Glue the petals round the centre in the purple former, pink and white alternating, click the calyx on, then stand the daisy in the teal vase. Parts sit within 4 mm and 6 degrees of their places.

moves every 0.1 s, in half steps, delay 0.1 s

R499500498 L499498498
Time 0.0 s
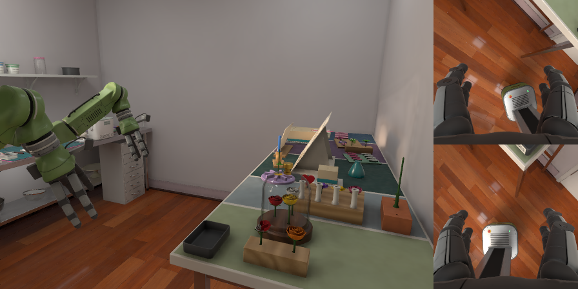C513 R421570411533591523543508410126t518426647i518574647m482574647r482426647e347553358 L427570524538592490520482404126t518574647i518426647m482426647r482574647e351548485

R499494498 L499492498
R497480499e500482500 L499480498e500482500
R497464499e500466500 L497464499e500466500
R499450498e504456502 L497450499e501456502
R499448498e504456502 L496448498e501454502
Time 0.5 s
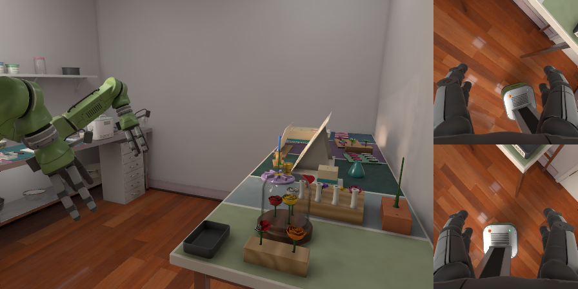C513 R421565411533592523543508410126t518426647i518574647m482574647r482426647e347550358 L427565524538592490520482404126t518574647i518426647m482426647r482574647e351544485

R499452498e500454500 L499452498e500454500
R499460498e497456499 L499460498e499458498
R499474498e495466496 L499474498e498468497
hold
R497498499
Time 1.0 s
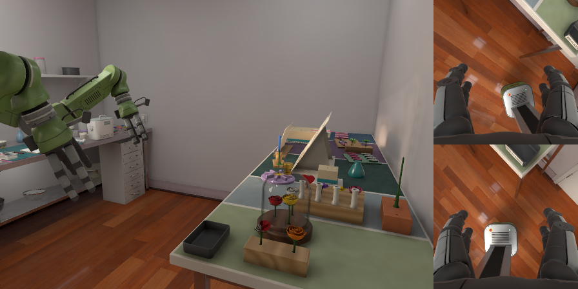C513 R421555411533592523543508410126t518426647i518574647m482574647r482426647e347538358 L427555524538592490520482404126t518574647i518426647m482426647r482574647e351532485

hold
hold
hold
hold
B503502499
B506506497
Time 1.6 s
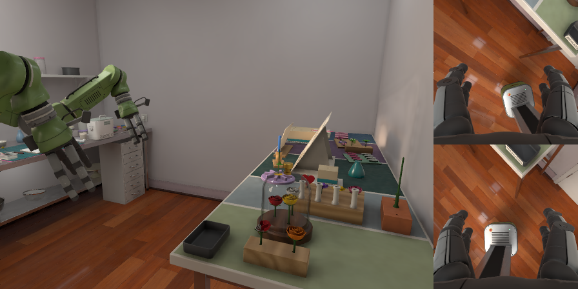C513 R421555411533592523543508410126t518426647i518574647m482574647r482426647e347538358 L427555524538592490520482404126t518574647i518426647m482426647r482574647e351532485

B511510494
B515513492
B519516491
B522520489
B526523487
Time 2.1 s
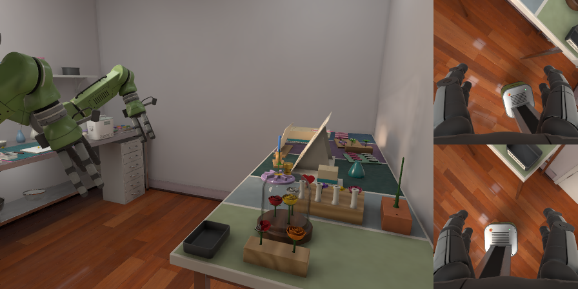C513 R425555417533591523540508409126t518426647i518574647m482574647r482426647e350538366 L434555530538592489517482403126t518574647i518426647m482426647r482574647e356532492

B530526485
B534529484
B537532482
B540534480
B542536479
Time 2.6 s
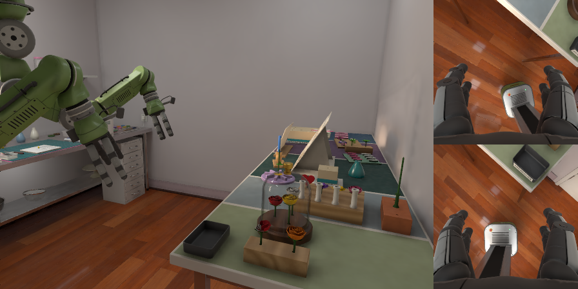C513 R435555433535591521535508406126t518426647i518574647m482574647r482426647e356538385 L451555545537592487511482402126t518574647i518426647m482426647r482574647e370532511

B545539478
B547541476
B550543475
B552544475
B554545474
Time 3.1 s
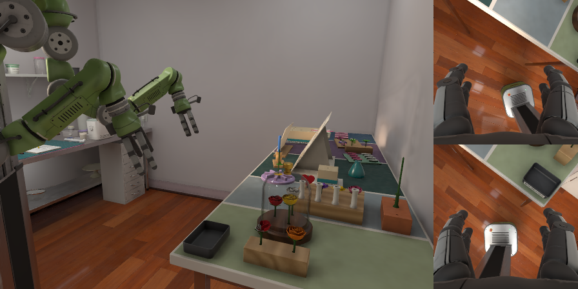C513 R451555454537591517526508404126t518426647i518574647m482574647r482426647e368538412 L477555564536592484503482402126t518574647i518426647m482426647r482574647e393532537

B554546473
B555547472
B557548472
B557548472
B557548472
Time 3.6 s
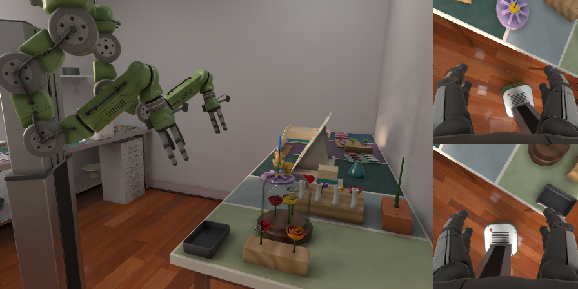C513 R472555477538591513516508402126t518426647i518574647m482574647r482426647e385538444 L509555584534592480492482402126t518574647i518426647m482426647r482574647e422532565

B556548472
B556548473
B555547473
B554546473
B553545474
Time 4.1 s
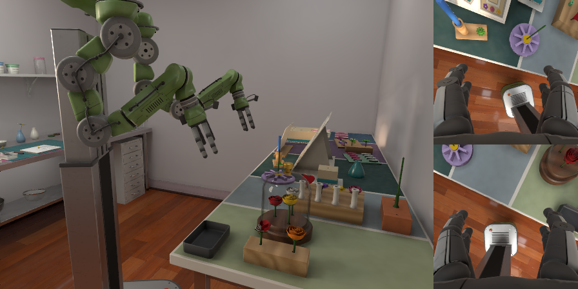C513 R496555498539592509506508400126t518426647i518574647m482574647r482426647e405538474 L544555600532592476482481403126t518574647i518426647m482426647r482574647e455532590

B551544475
B548541476
B546539477
B544538478
B541536479
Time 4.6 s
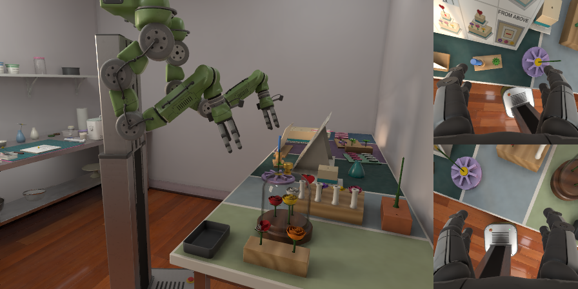C513 R518555514540592506496508400126t518426647i518574647m482574647r482426647e426538498 L575555611529592474473481405126t518574647i518426647m482426647r482574647e487532610

B538533481
B535530483
L496496498 B532527485
B528524486
B524521488
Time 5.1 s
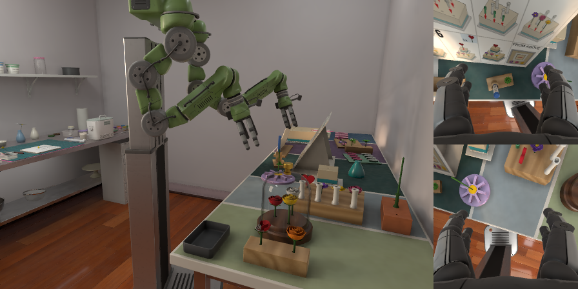C513 R536555524540592503490508401126t518426647i518574647m482574647r482426647e443538516 L599555618528592472467481407126t518574647i518426647m482426647r482574647e512532622

B521518490
B517515492
B512511493
B508508495
hold
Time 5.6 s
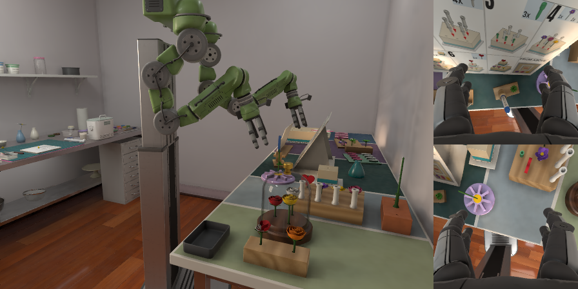C513 R544555529540592501486508401126t518426647i518574647m482574647r482426647e453538524 L611555620527592471464481409126t518574647i518426647m482426647r482574647e525532628

hold
hold
hold
hold
hold
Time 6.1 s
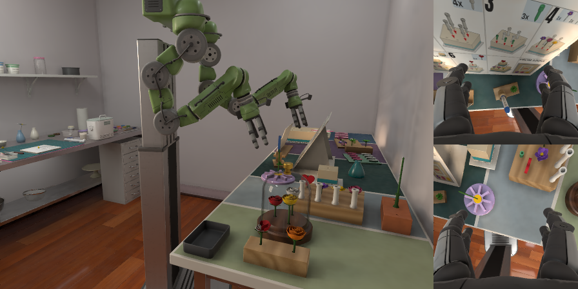C513 R544555528540591502486508401126t518426647i518574647m482574647r482426647e453538525 L611554620527592471464482409126t518574647i518426647m482426647r482574647e526532629

hold
hold
hold
hold
hold
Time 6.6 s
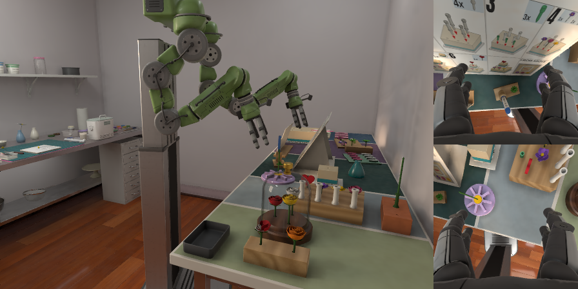C513 R545555529540592502486508401126t518426647i518574647m482574647r482426647e454538525 L611555620527592471464482409126t518574647i518426647m482426647r482574647e526532629

L496500500501506502500t500494500i500506500m500506500r500494500
L493500504502514503500t500489500i500511500m500511500r500489500
L488500507506528506500t500489500i500512500m500512500r500488500
L482502509510540508500t500491500i500511500m500511500r500489500
L477504512514554512500t500494500i500511500m500511500r500489500
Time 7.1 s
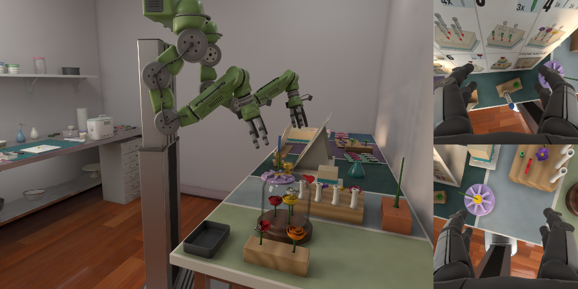C513 R545555529540592502486508401126t518426647i518574647m482574647r482426647e454538525 L609555621519594470451483415108t518562647i518438647m482438647r482562647e528530629

L472504512519566512500t500495500i500511500m500511500r500489500
L471506510522574510500t500495500i500511500m500511500r500489500
L470506509524578509500t500493500i500511500m500511500r500489500
L469506507525578506500t500492500i500511500m500511500r500489500
Re500502500 L468506505527578502500t500491500i500512500m500512500r500488500e482466478
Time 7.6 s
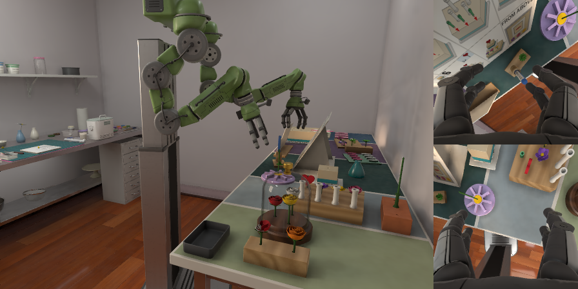C513 R545555529540592502486508401126t518426647i518574647m482574647r482426647e454538525 L602557624494599485409489460082t518552647i518455647m482455647r482545647e532520628

L467508504527578498500t500491500i500512500m500512500r500488500e469488476
L468508501525578494500t500491500i500512500m500512500r500488500e457514479
L465508500524578490500t500492500i500512500m500512500r500488500e446530484
L465508500522580487500t500490500i500506500m500506500r500494500e432532488
Re503500501 L464508498520578486500t500488500i500506500m500506500r500494500e424542494
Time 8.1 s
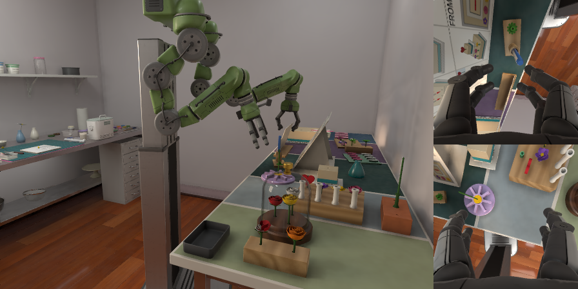C513 R544555529540592502486508401126t518426647i518574647m482574647r482426647e454538525 L593560625499599513404495529050t518539647i518472647m482472647r482528647e522519622

L465508500517572485500t500488500
L469506500512560486500t500495499i500510498m500510498r500490498
L474506499509548488500t500482494i500527489m500527489r500473489
L483504499505532490500t500495499i500505499m500505499r500495499
L490502499503520493500t500501501i500491502m500491502r500509502
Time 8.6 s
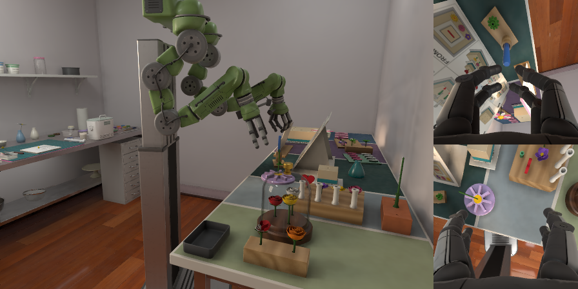C513 R544555529540592502486508401126t518426647i518574647m482574647r482426647e454538525 L586562625523595520435500576012t518519644i518491642m482491642r482509642e503532622

L496500500502510499500i500484505m500484505r500516505
hold
hold
hold
L501502502
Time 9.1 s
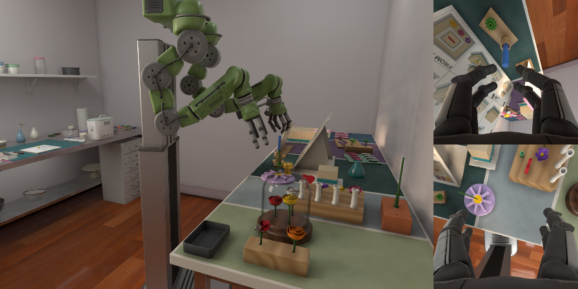C513 R544555529540592502486508401126t518426647i518574647m482574647r482426647e454538525 L585562625525595519440500580031t518524646i518477646m482477646r482523646e500534623

L505506504
L506512506
L509518506
L508522505497500499500
L505524504
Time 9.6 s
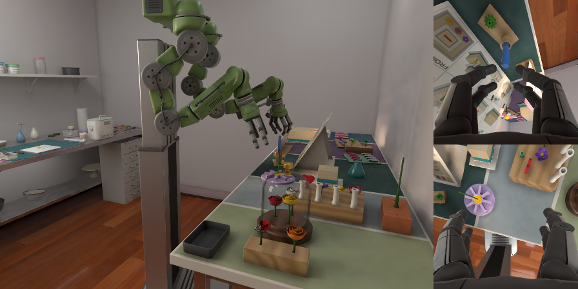C513 R544555529540592502486508401126t518426647i518574647m482574647r482426647e454538525 L587565626525595519439500580032t518524646i518476646m482476646r482524646e501535623

L501524502
L498518501
L497512499
L499508498
hold
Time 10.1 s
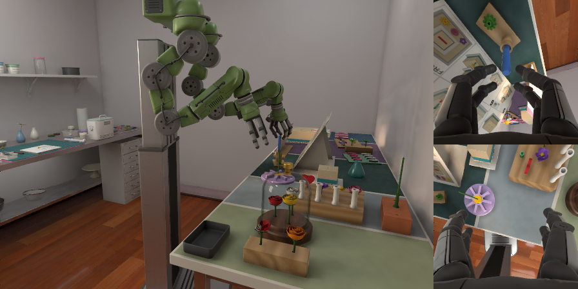C513 R544555529540592502486508401126t518426647i518574647m482574647r482426647e454538525 L588570627525595518440501580032t518524646i518476646m482476646r482524646e500537623

L498500501
Lt500498500i500502500m500502500r500498500
Lt500492500i500508500m500508500r500492500
Lt500496499i500505499m500505499r500495499
Lt500483494i500525490m500525490r500475490
Lt500497500i500503500m500503500r500497500
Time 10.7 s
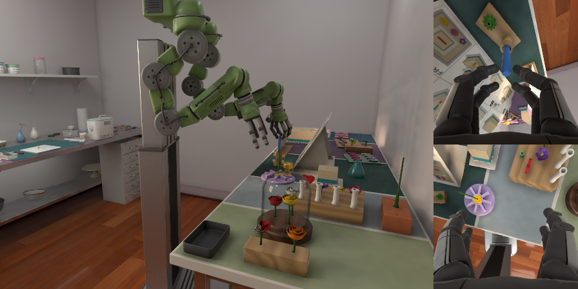C513 R544555529540592502486508401126t518426647i518574647m482574647r482426647e454538525 L588571627525595518440501580021t518519646i518481646m482481646r482519646e500537623

Lt500504502i500497502m500500502r500500502
Lt500491496i500514494m500508497r500492497
Lt500472485i500538477m500535478r500465478
Lt500461473i500550458m500547458r500453458
Li500548459m500542463r500458463
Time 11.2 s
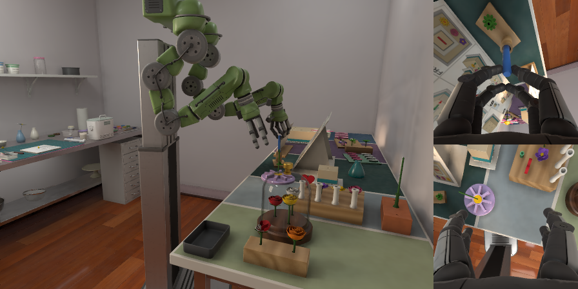C513 R544555529540592502486508401126t518426647i518574647m482574647r482426647e454538525 L588571627525595518440501580008t518513645i518489644m482495642r482505642e500537623

Lt500463474i500547460m500541464r500459464
Lt500465476i500547462m500540466r500460466
Lt500465477i500546463m500539467r500461467
hold
Lt500466478i500546464m500538468r500462468
hold
Li500545465m500538469r500462469
hold
L497498499t500467479
Lm500537470r500463470
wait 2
R504506495500502500500t500505500i500495500m500495500r500505500 L498494501
R511518491500504500500t500511500i500489500m500489500r500511500 L498486501
